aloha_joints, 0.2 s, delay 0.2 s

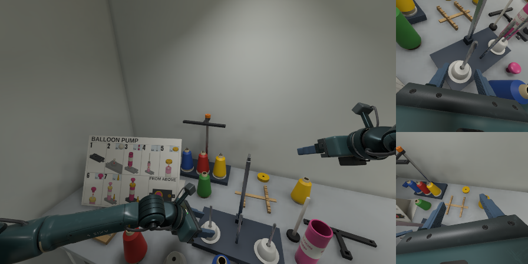R joints 15 74 10 123 -118 74 30, 485 -401 316, 79 0 -61, -1 -100 0, 80. L joints 66 30 -89 106 -121 39 11, 445 -61 84, 26 -68 -68, -94 -35 0, 60. Torso joints 396. Base. Head -5 24. Camera 121 -8 559, 91 -8 -41, -9 -100 0
[1.154, 0.527, -1.552, 1.849, -2.112, 0.677, 0.199, 0.54, 0.259, 1.288, 0.170, 2.143, -2.052, 1.288, 0.531, 0.73, 0.396, 0.000, 0.000, 0.000, -0.090, 0.424]

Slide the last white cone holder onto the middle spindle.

[1.206, 0.760, -1.564, 2.087, -2.050, 0.729, 0.197, 0.60, 0.259, 1.289, 0.170, 2.143, -2.051, 1.288, 0.531, 0.73, 0.396, 0.000, 0.000, 0.000, -0.090, 0.424]
